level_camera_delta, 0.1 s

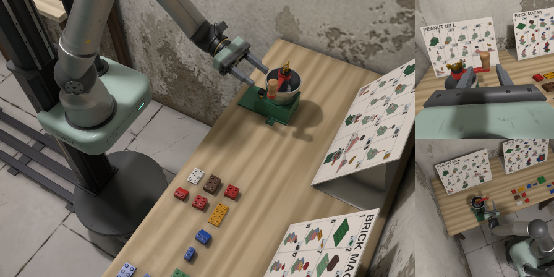R 114 794 775, 73 19 -65, -67 2 -74, 53. Camera 1765, -2 82 58, 100 3 0

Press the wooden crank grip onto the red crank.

R477473521510500513506
